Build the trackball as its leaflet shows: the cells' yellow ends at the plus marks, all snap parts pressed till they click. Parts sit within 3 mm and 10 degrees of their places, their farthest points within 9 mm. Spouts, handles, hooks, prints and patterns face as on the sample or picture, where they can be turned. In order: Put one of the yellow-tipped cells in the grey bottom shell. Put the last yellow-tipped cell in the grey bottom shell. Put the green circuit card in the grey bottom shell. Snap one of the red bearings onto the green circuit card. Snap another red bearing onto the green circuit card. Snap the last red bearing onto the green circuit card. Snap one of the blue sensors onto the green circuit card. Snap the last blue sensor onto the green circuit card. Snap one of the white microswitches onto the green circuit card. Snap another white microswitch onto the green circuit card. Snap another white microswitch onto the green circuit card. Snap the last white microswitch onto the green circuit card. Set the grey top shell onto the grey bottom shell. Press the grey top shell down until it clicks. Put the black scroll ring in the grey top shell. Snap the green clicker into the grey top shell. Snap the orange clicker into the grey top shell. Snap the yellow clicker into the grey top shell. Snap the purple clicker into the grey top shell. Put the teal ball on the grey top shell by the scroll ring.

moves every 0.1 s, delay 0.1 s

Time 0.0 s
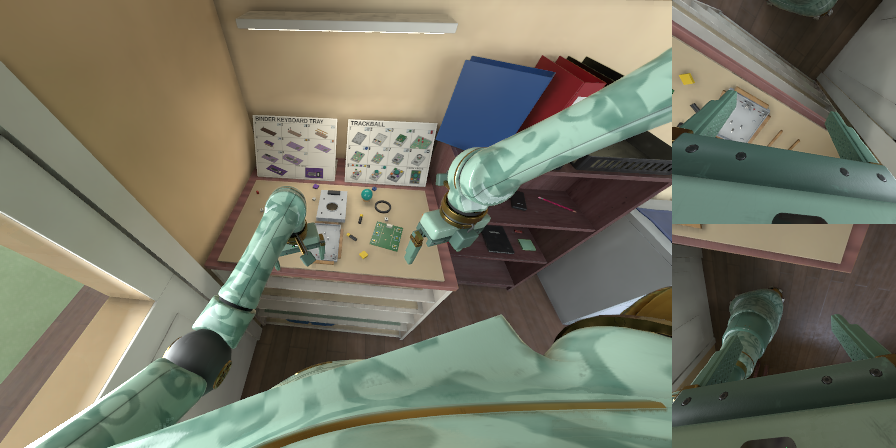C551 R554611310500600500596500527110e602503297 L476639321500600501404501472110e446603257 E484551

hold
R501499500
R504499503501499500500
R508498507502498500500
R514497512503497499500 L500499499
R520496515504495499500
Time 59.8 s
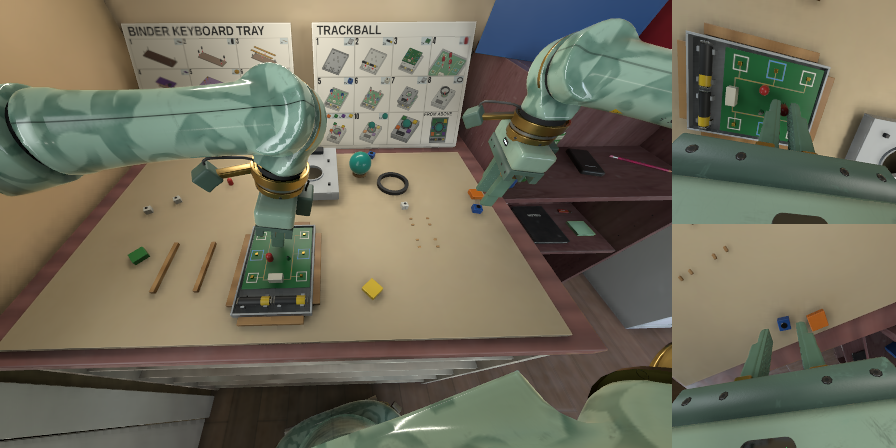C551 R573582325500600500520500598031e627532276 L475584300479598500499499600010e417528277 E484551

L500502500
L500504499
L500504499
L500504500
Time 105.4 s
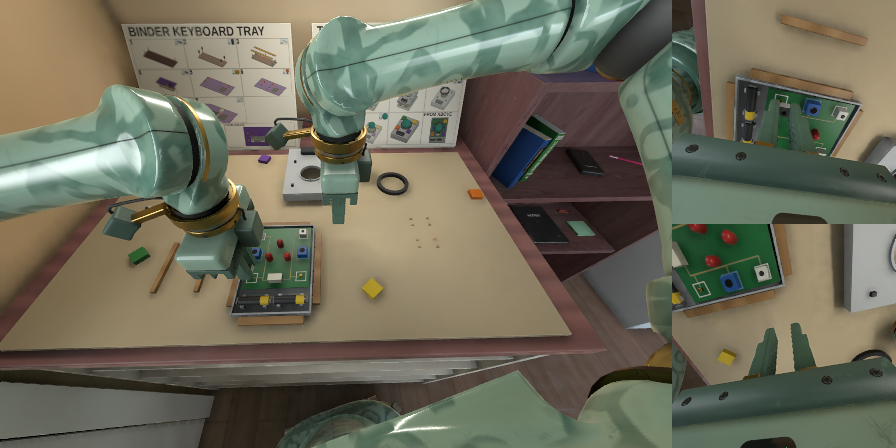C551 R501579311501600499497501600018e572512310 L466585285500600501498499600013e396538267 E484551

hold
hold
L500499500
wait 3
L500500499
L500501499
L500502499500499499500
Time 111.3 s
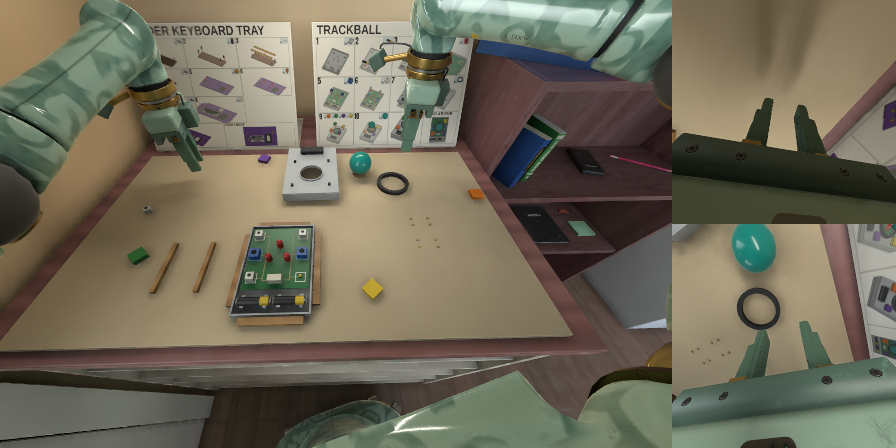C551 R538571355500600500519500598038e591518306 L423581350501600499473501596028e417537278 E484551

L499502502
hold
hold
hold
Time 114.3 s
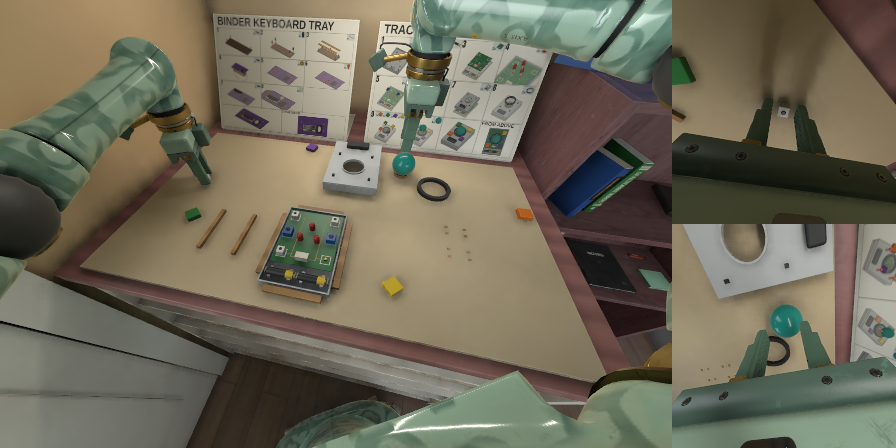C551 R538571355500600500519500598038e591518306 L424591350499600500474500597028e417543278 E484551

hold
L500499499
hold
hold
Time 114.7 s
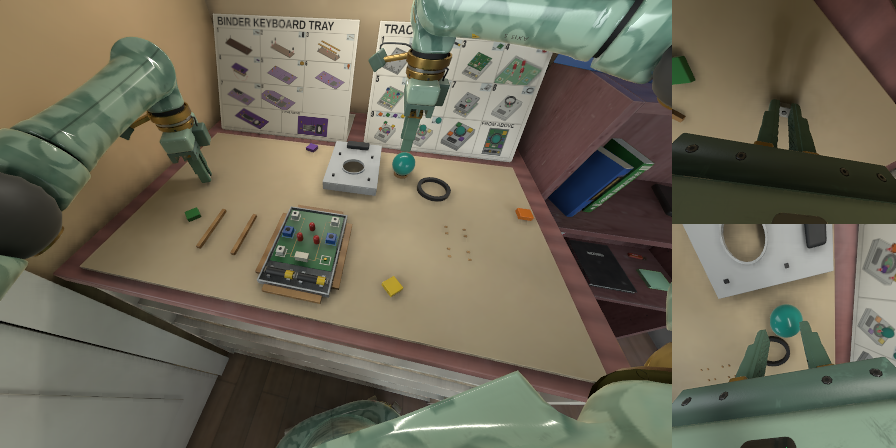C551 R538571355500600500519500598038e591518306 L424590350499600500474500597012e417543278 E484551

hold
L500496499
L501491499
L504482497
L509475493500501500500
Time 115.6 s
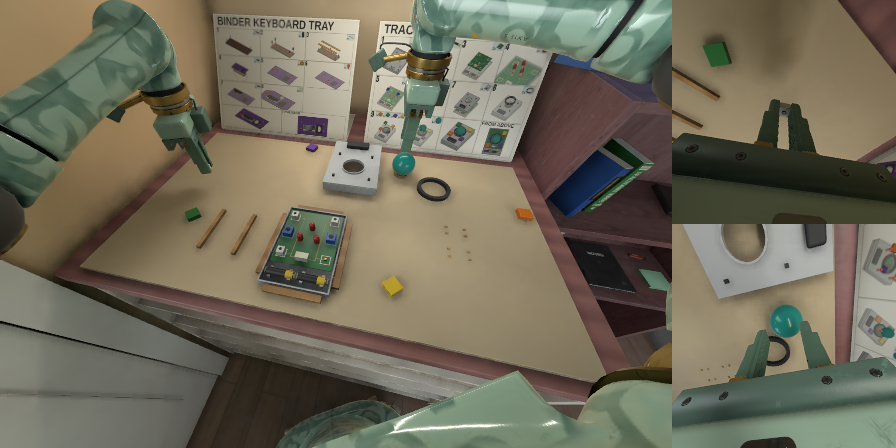C551 R538571355500600500519500598038e591518306 L436579340498600501482498598012e409540275 E484551

L544500465499508499500
L544501465498508499500
L543500466499508499500
L543500466499508499500
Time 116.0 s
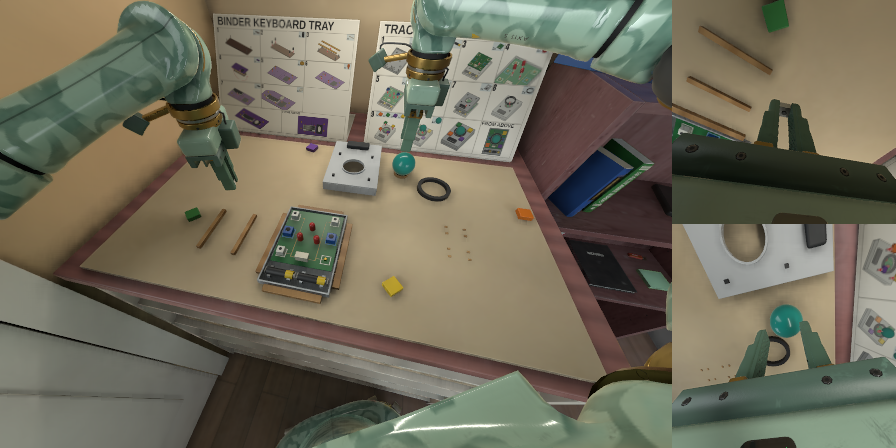C551 R538571355500600500519500598038e591518306 L455579325499600501494499600012e406540273 E484551

L544500465499508500500
L544500466499508500500
L544500466499508499500
L544500466500508499500
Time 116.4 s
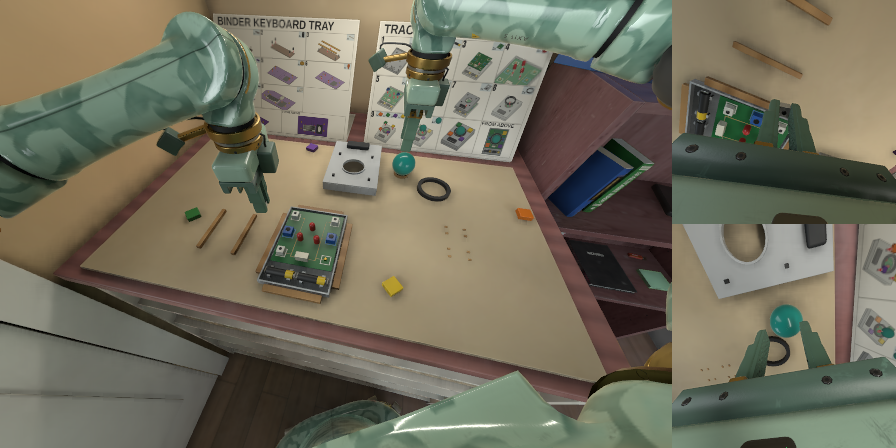C551 R538571355500600500519500598038e591518306 L471579312499600501504499600012e411537276 E484551

L544501466500508500500
L542503467499508500500
L536508472499507499500e524506508
L528513478500505499500e520512506
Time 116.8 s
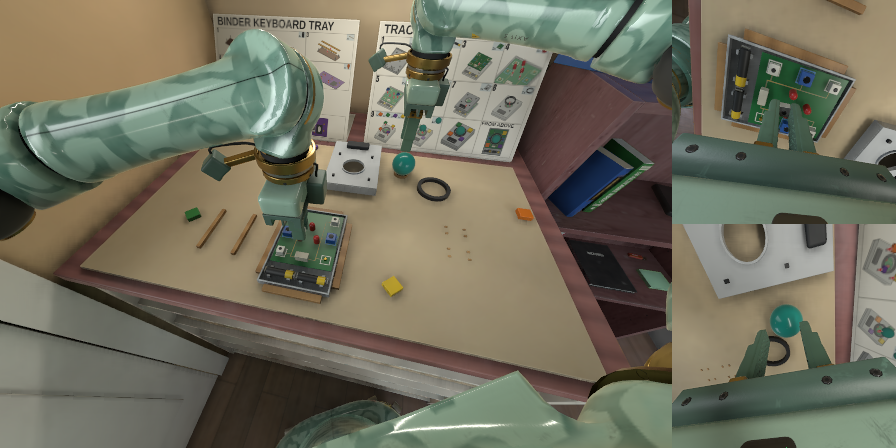C551 R538571355500600500519500598038e591518306 L490580298499600501517499599012e421536279 E484551

L517512487
L507508494500501500500
L501504498
L500501499
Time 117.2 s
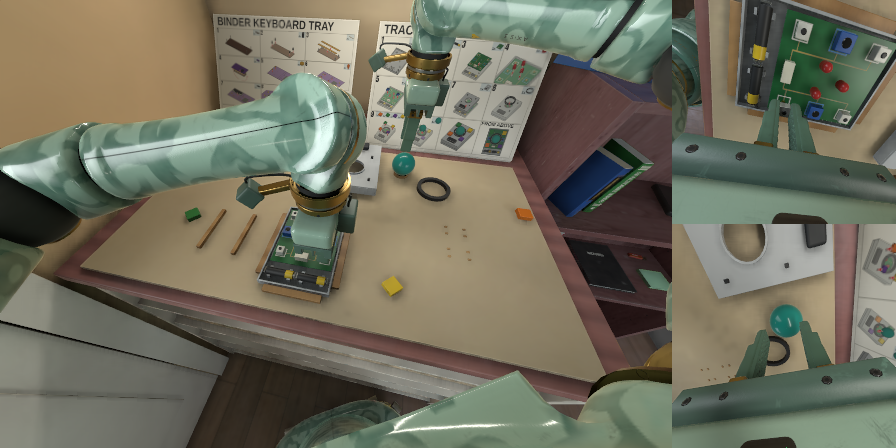C551 R538571355500600500519500598038e591518306 L496585293500600501520499598012e425539280 E484551

hold
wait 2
L500500500
L499501500500501500500
L499502499
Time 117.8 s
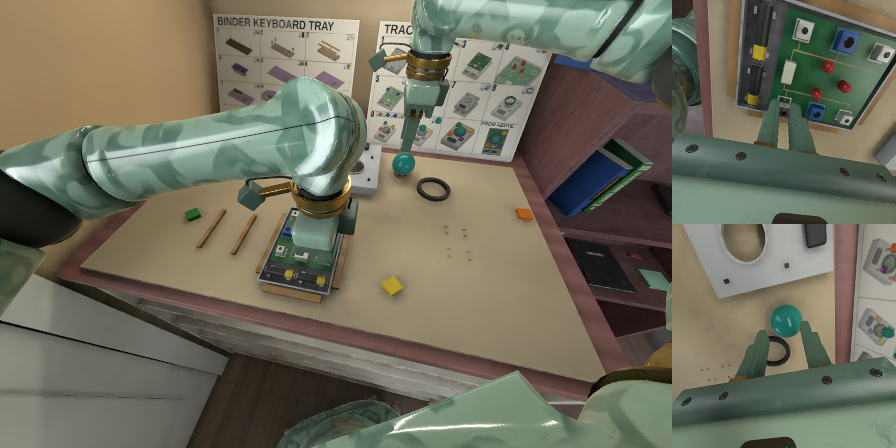C551 R538571355500600500519500598038e591518306 L496585293500600501520499598012e425540280 E484551

L499503499
L500503499
L500503499
L500503499
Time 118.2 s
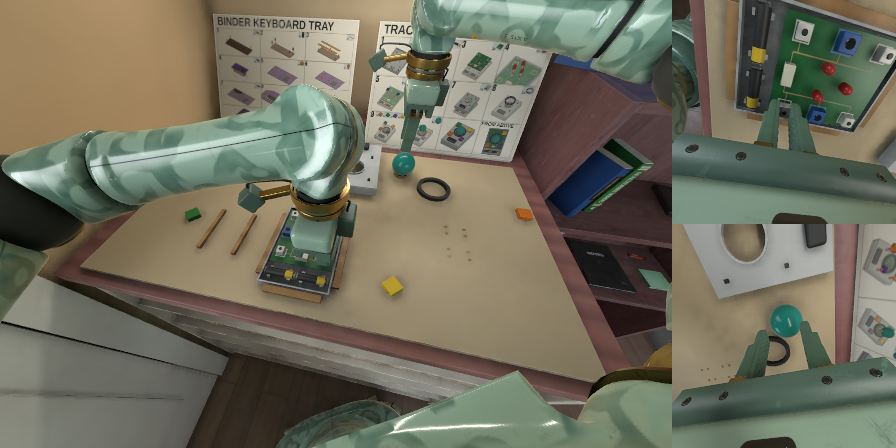C551 R538571355500600500519500598038e591518306 L496586293500600501521499598012e424541280 E484551

L500503500
L500504500
L500505499
L500507499
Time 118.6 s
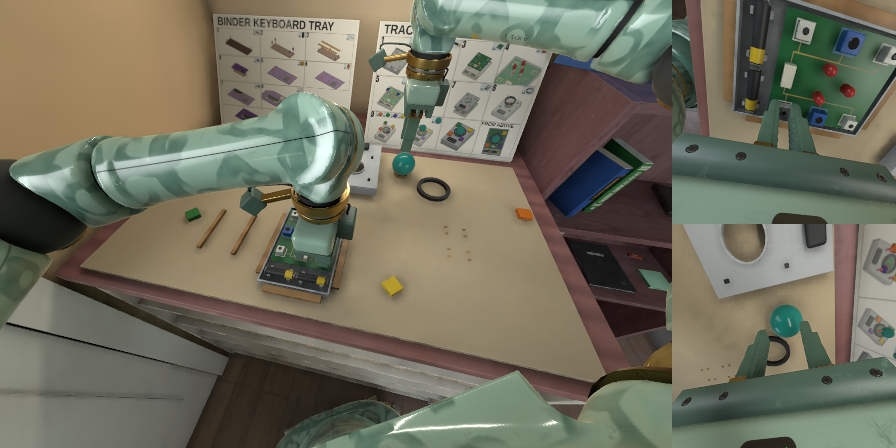C551 R538571355500600500519500598038e591518306 L496588293500600501521499598012e424542280 E484551

L500510499
L500511499
L500512499
hold
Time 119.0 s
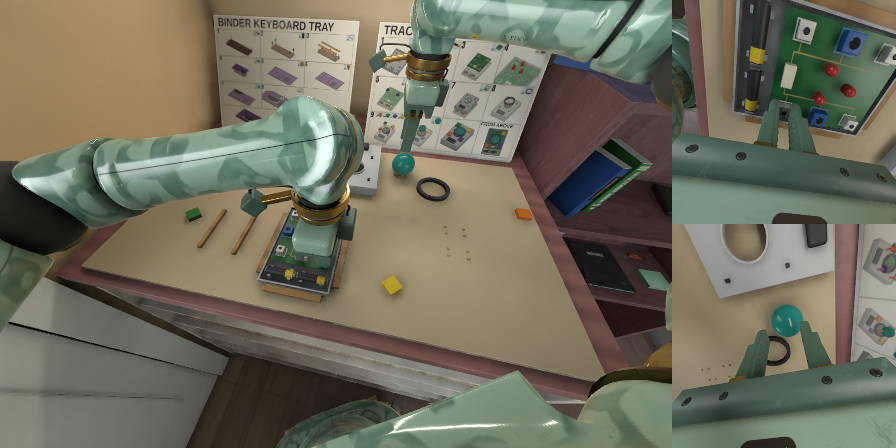C551 R538571355500600500519500598038e591518306 L496588293500600501521498598012e424542281 E484551

L500510500
L500506500
L500501500
L500498500
L500496500
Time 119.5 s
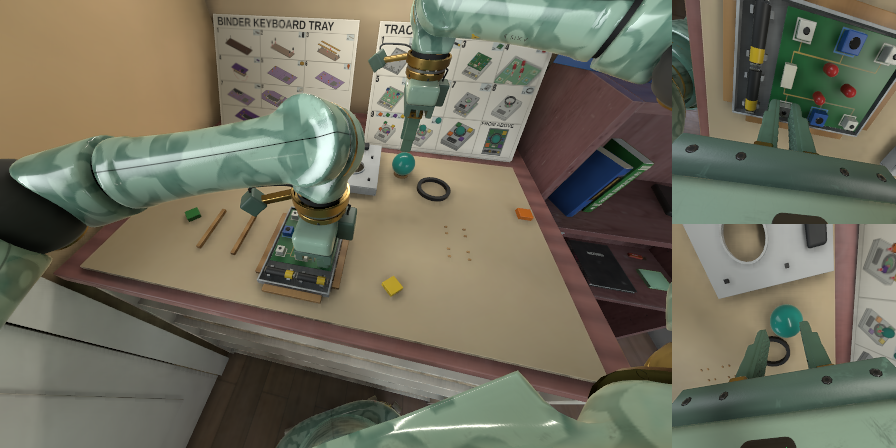C551 R538571355500600500519500598038e591518305 L496588293500600501521499598012e424541280 E484551

L500496499
hold
hold
L500500500
L500503499500501500510
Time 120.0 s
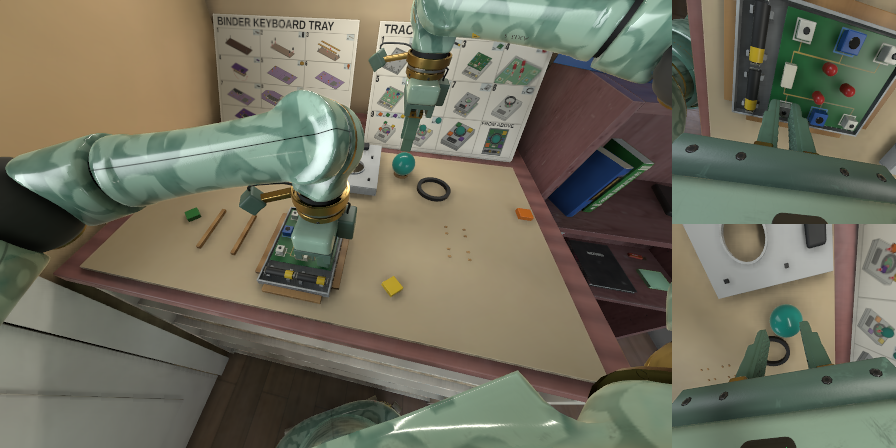C551 R538571355500600500519500598038e591518306 L496587293500600500521499598012e424541280 E484551

L500502499500501500506
hold
hold
hold
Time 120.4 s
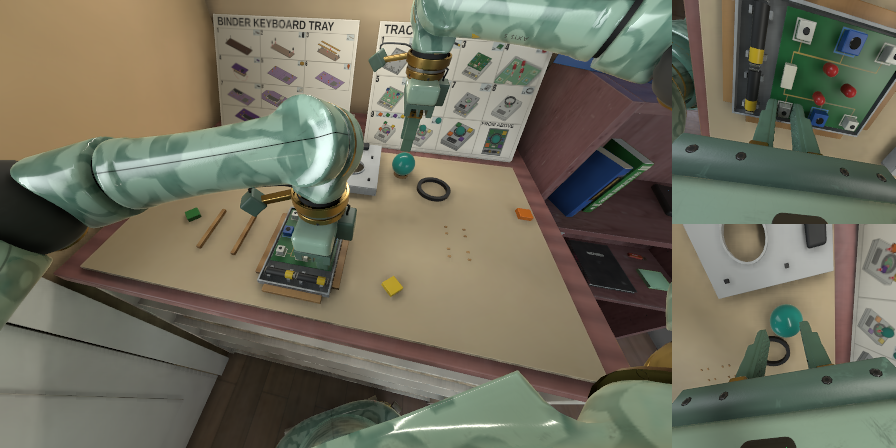C551 R538571355500600500519500598038e591518306 L496588293501600500522500598018e424542280 E484551

hold
R497499502 L500496499
R492499506 L500492500
R480500515 L498485500
R470500524 L495479501500501500520e497488499
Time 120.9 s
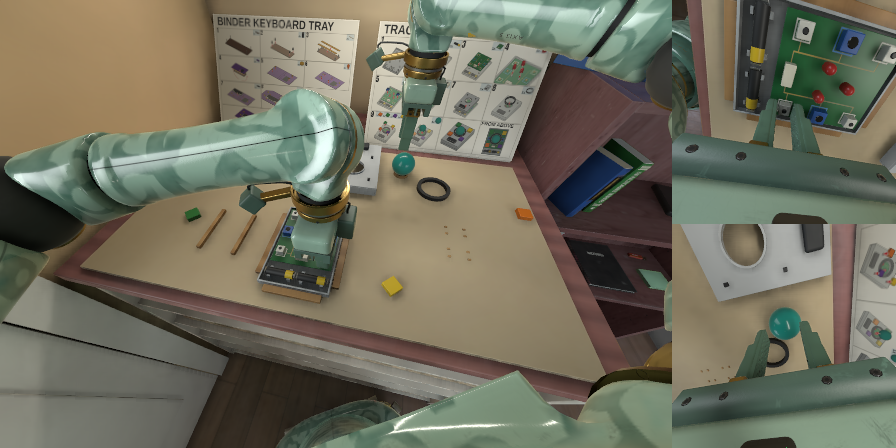C551 R535571357500600500519500598038e585518308 L496586293500600500522499598018e424539280 E484551

R463501530 L485482506500504500500
R461504531 L474489510500508500500
R466509526 L462495514500512500500
R474512520 L453499518500515500500
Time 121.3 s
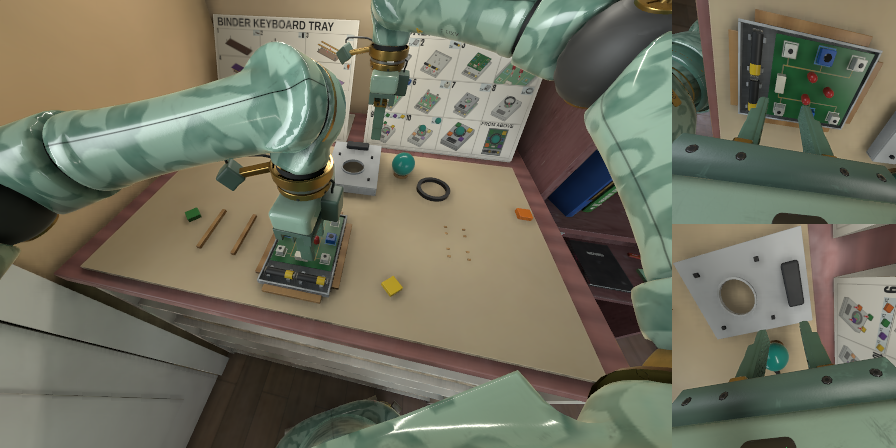C551 R518573371500600499519501598038e561522314 L485579298500600501533499594038e416538278 E484551

R486511511 L450500519500516500500
R495507504 L450500519500516500500e470516485
R500502501500500500500 L451499519500515500500e474516485
L451499519500515500500e476512485
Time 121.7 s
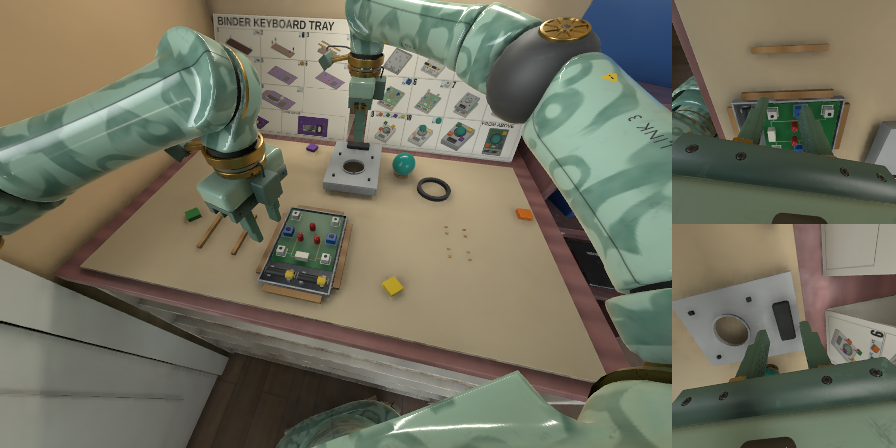C551 R514577374500600499519501598038e554525314 L465579305501600500552499585038e402544271 E484551

L450499520501515500500e477504484
L450500520501516500500e480502485
L451499519501516501500e484501487
L452500518501515501500e488503490
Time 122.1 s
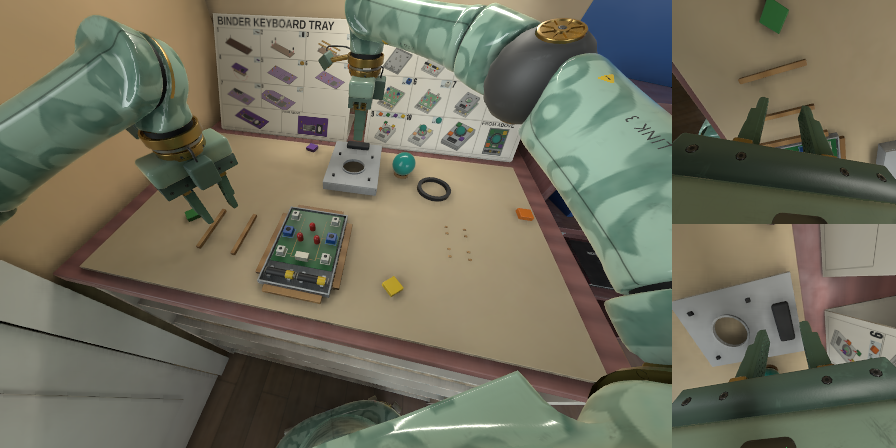C551 R515577374500600499519501598038e554525314 L440579316501600500573499568038e393546264 E484551

L459502516501513500500e491504492
L469504513501510500500e494502494
L483506507500505501500
L493506502500502501500
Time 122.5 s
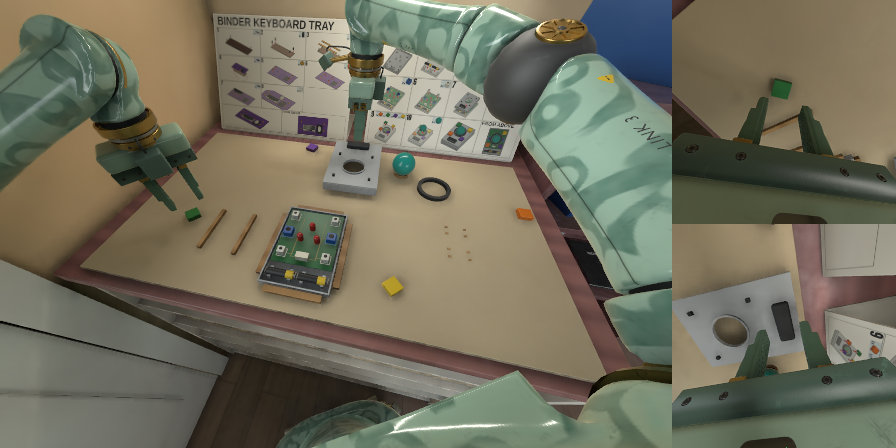C551 R515577375500600499519501598038e554525314 L427581321501600500582499557038e390547262 E484551

L499504500
hold
hold
hold
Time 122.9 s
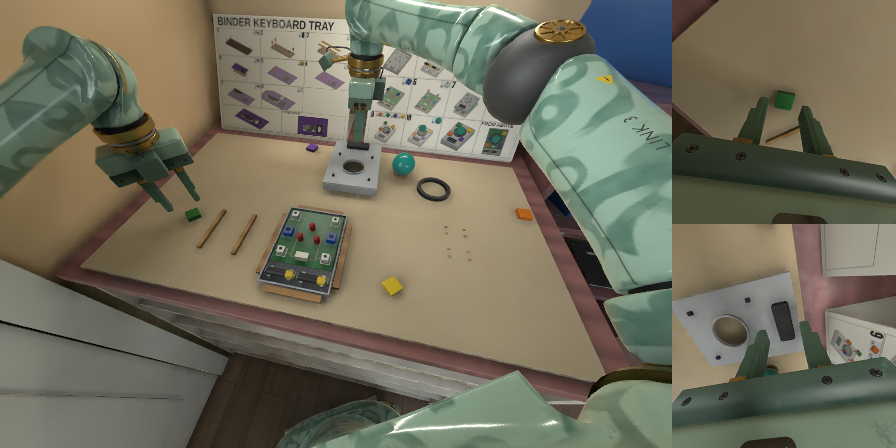C551 R515577375500600499519501598038e554525314 L426582322500600500583499556038e390548261 E484551

R500501499
R500503500
R500508500
R500513499
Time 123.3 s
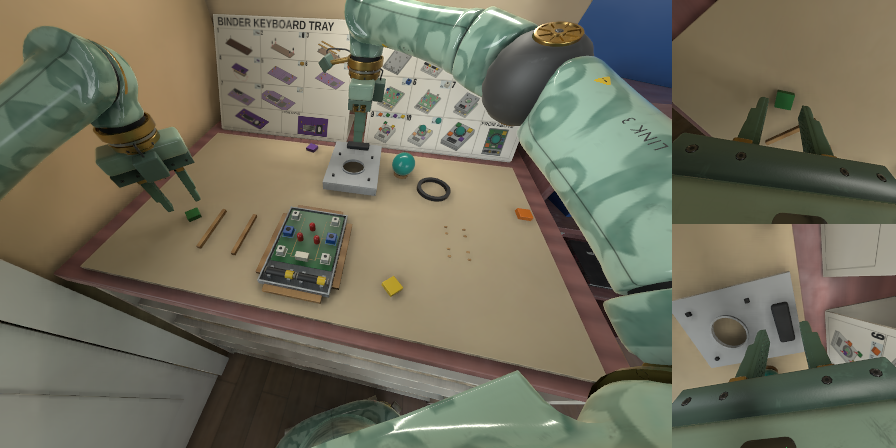C551 R514580375500600499519501598038e554526314 L426582322500600500583499556038e390548261 E484551

R500515499
R500513500
R500509500
R500505499
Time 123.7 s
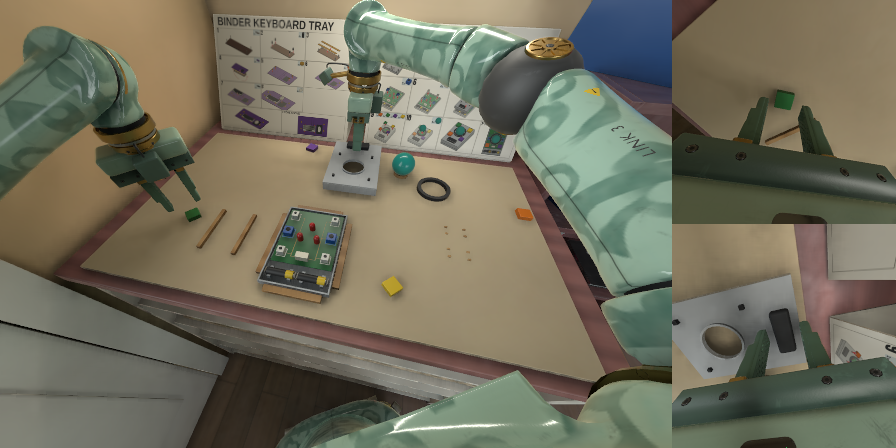C551 R514585375500600499519501598038e554529315 L426582322500600500583499556038e390549261 E484551

hold
hold
R500499500501500500462
hold
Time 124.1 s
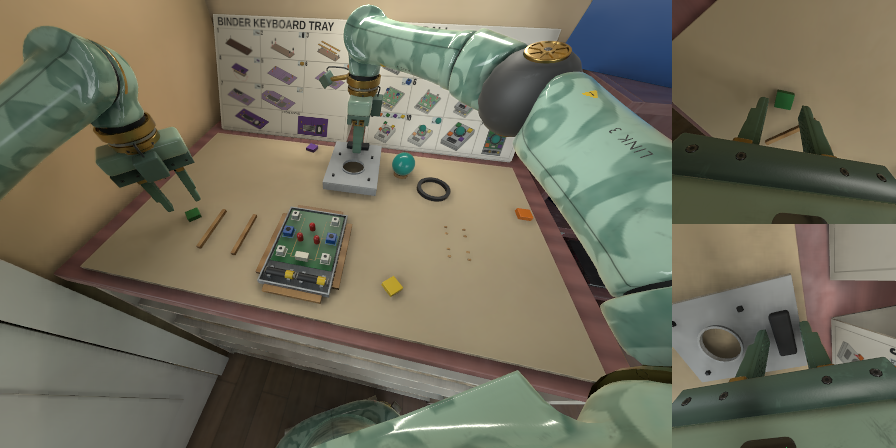C551 R514585375500600500519500598022e555529315 L426582322500600500583499556038e390548261 E484551

R501499499
hold
hold
hold
R500496500
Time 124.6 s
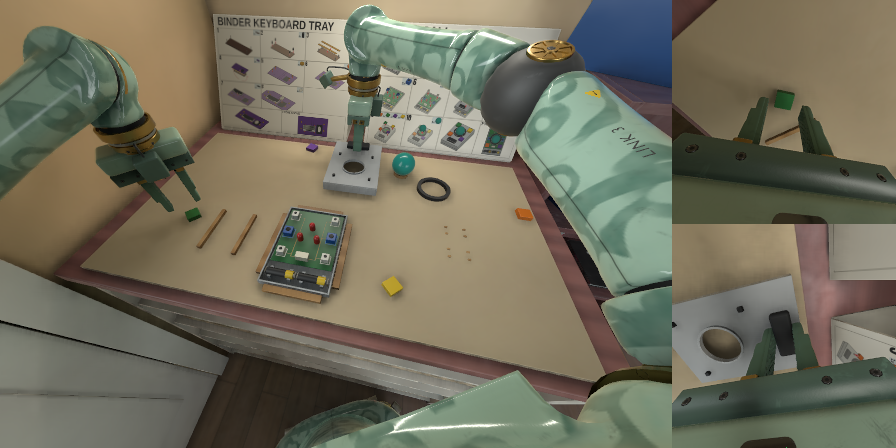C551 R514585375500600500519500598022e555529315 L426582322500600500583499556038e390549261 E484551

R500491499
R499481495500497500500
R498474491500493500500
R496474484500485500500e509482498
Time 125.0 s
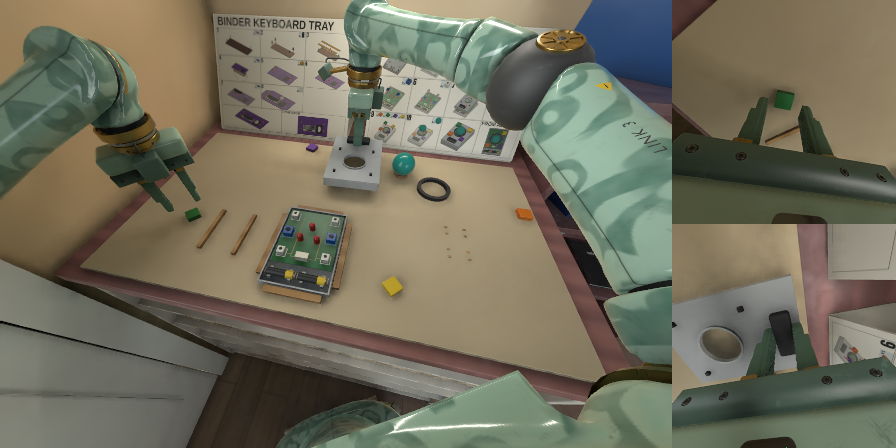C551 R514578373500600500514500599022e557526314 L426582322500600500583499556038e390548261 E484551

R493479478500478500500
R492488474499475500500
R492495473499474500500
R491499473500473500500
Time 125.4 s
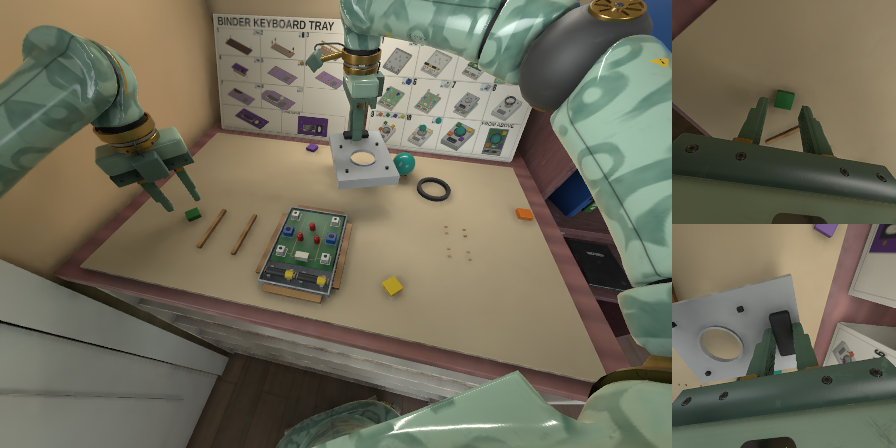C551 R510572361500600500473500596022e563521313 L426582322500600500583499556038e390548261 E484551

R491499472500472500500
R491500472499473500500
R491500473499473500500
R491500473500473500500
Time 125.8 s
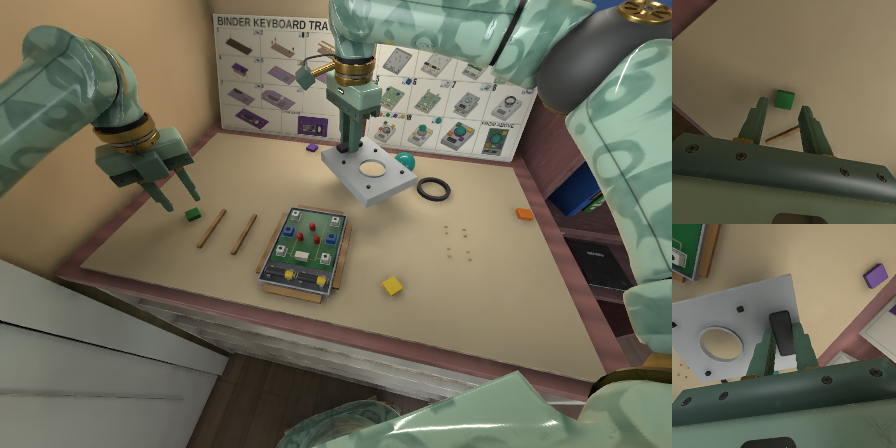C551 R506572349500600500435500576022e568522313 L426582322500600500583499556038e390548261 E484551

R491499472500473500500
R492499472499473499500
R492500473499473499500
R491500473500473500500
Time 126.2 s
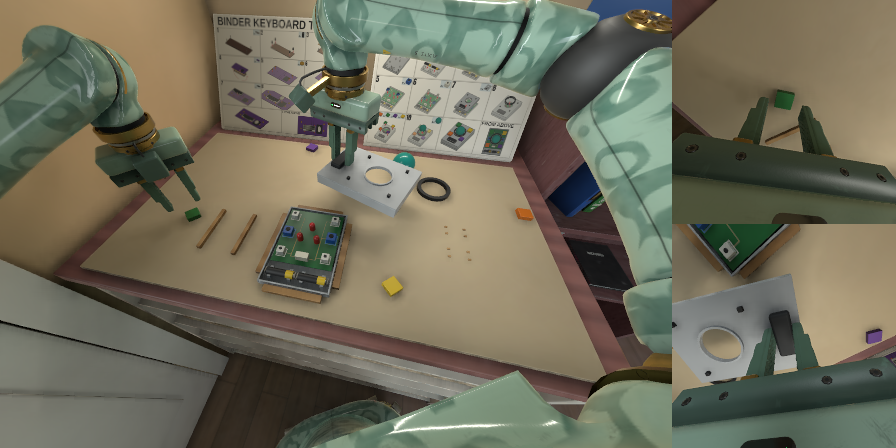C551 R502573337500600500410500543022e570524313 L426582322500600500583499556038e390548261 E484551

R491499473500474500500
R491499472499474500500e499500500
R491499472499473500500
R491499473500473500500
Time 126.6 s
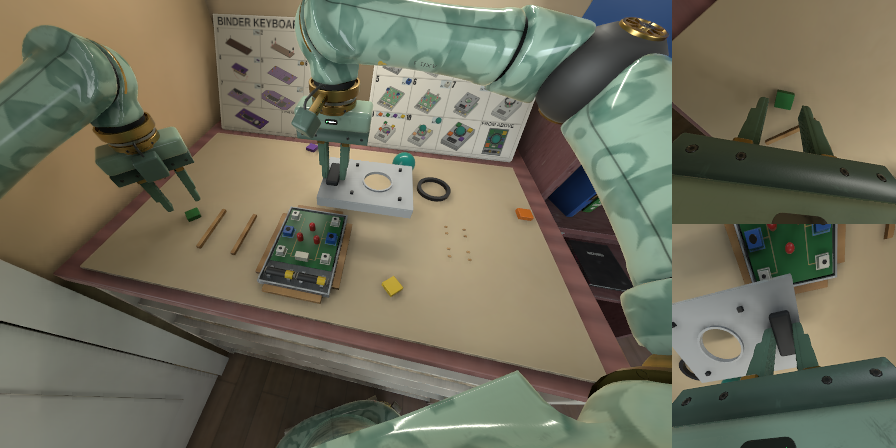C551 R498572327500600500400500508022e569525314 L426582322500600500583499556038e390548261 E484551

R491500473500473500500
R491500473500473500500
R491499473500473500500
R491499472499474499500
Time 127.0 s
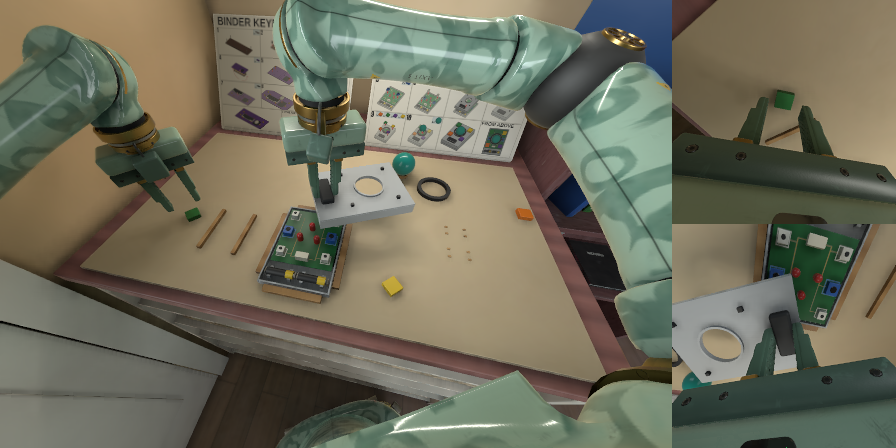C551 R494573315499600500406500467022e566527314 L426582322500600500583500556038e390548261 E484551

R492500472499474499500
R492500473500473500500
R491499473500473500500
R491499473500473500500
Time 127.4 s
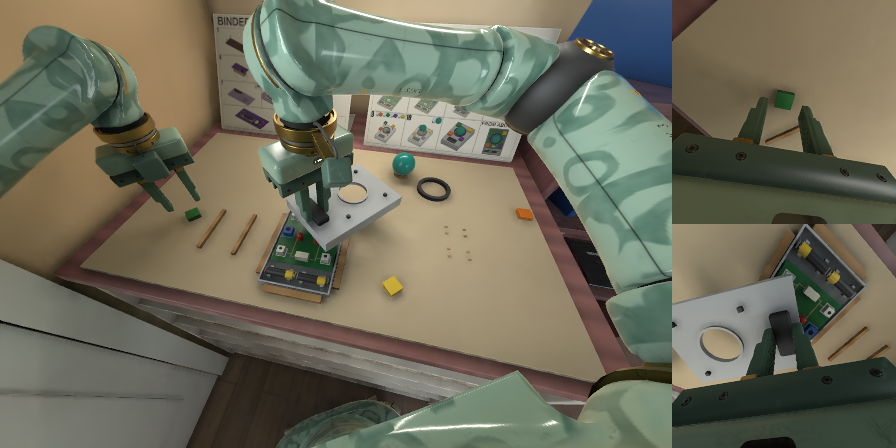C551 R490573303500600500427500431022e560529315 L426582322500600500583500556038e390548261 E484551

R491500473500473500500
R492501473500474499500
R492501474500474499500
R492503477499477500500
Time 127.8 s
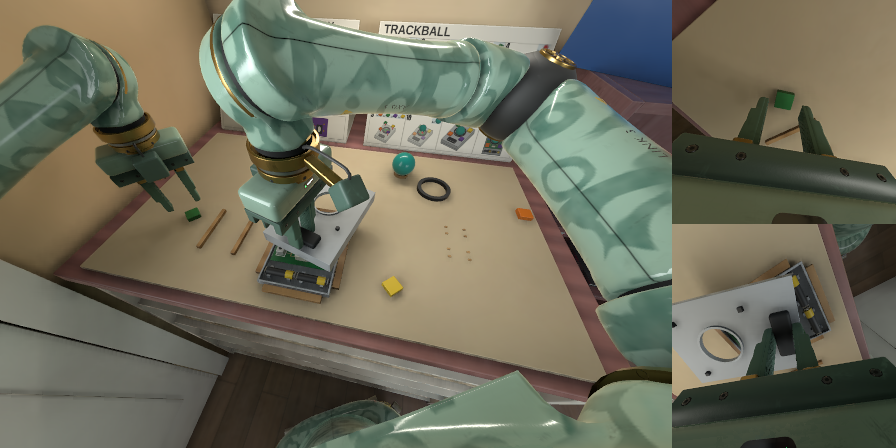C551 R486573290501600500465500406022e553532315 L426582322500600500583499556038e390548261 E484551

R494506481499482500500
R497506488500489500500e491511500
R499504495
R500502499500499500500
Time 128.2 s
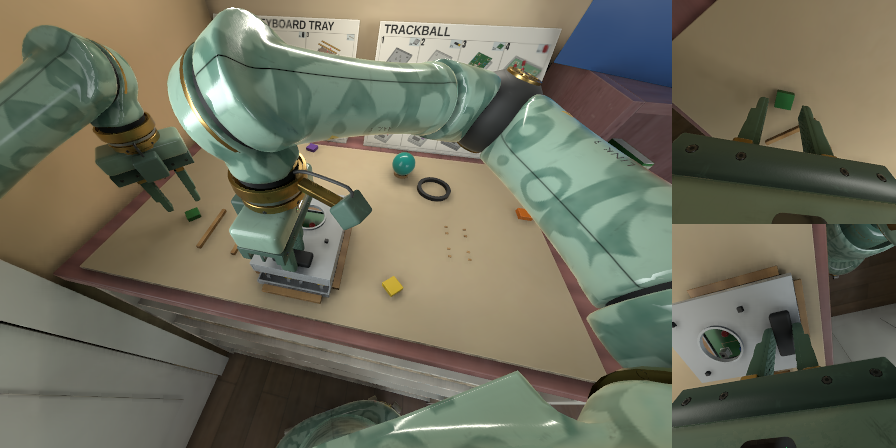C551 R484575286501600499479499402022e548536315 L426582322500600500583499556038e390548261 E484551

hold
R500499499
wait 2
R500501500
R499504500
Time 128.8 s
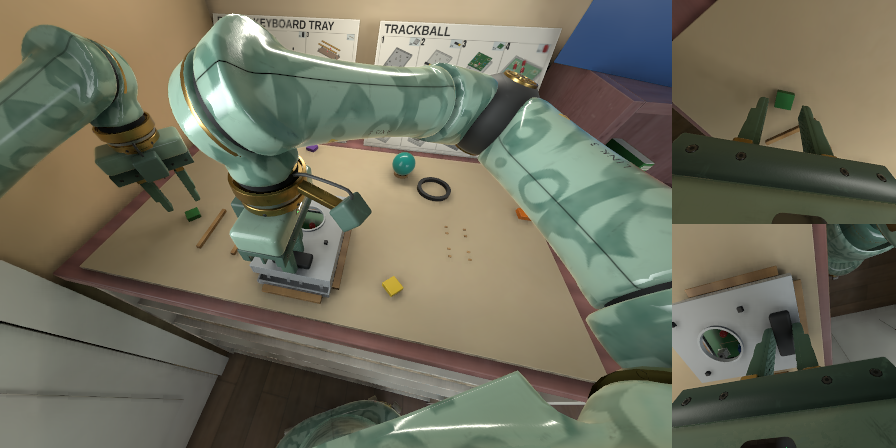C551 R484576286501600499479499402022e548536315 L426582322500600500583499556038e390548261 E484551

R498509500
R498512499
R499510499
R500507499
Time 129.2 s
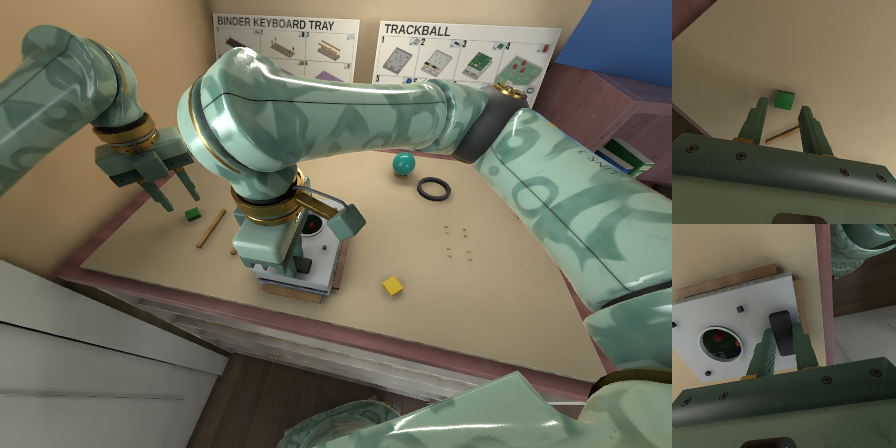C551 R483580286501600499479499402022e548540315 L426582321500600500583499556038e390548261 E484551

R501505499
R500503500
R500501500
R500501500
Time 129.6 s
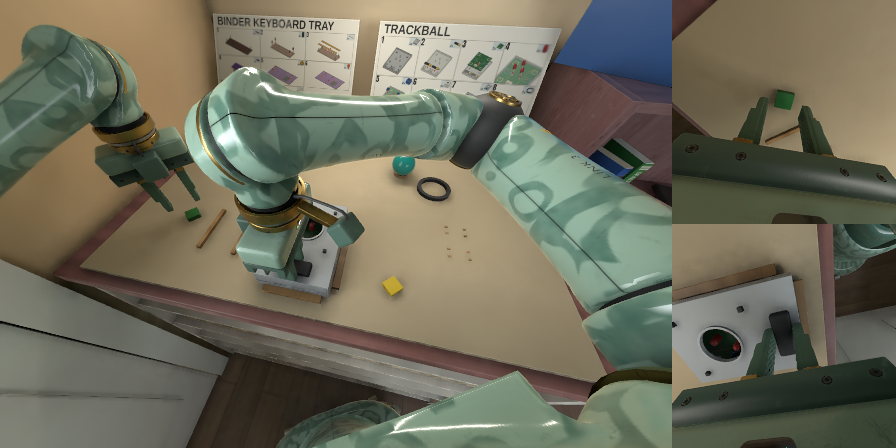C551 R483582286501600499479500402022e548542315 L426582322500600501583499556038e390548261 E484551

L500500500
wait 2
R500500500
R500500500500500500514
hold
R500499499
